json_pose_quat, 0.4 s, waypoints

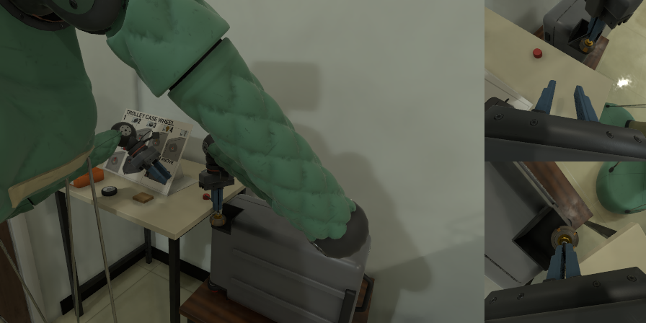R 577 -210 58, -7 -9 -99, -79 62 0, 5. L 601 4 110, 12 -71 -70, -99 -17 0, 34. Base. Camera -261 -534 559, 90 27 -35, 31 -95 7
{"right": {"position": [0.577, -0.210, 0.058], "rotation": [0.052, 0.436, -0.898, 0.023], "gripper": 0.005}, "left": {"position": [0.601, 0.004, 0.110], "rotation": [0.251, 0.704, -0.595, 0.295], "gripper": 0.034}, "base": [0.000, 0.000, 0.000]}

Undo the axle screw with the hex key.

{"right": {"position": [0.576, -0.212, 0.058], "rotation": [-0.002, 0.437, -0.899, -0.004], "gripper": 0.000}, "left": {"position": [0.601, 0.003, 0.111], "rotation": [0.252, 0.704, -0.594, 0.296]}, "base": [0.000, 0.000, 0.001]}
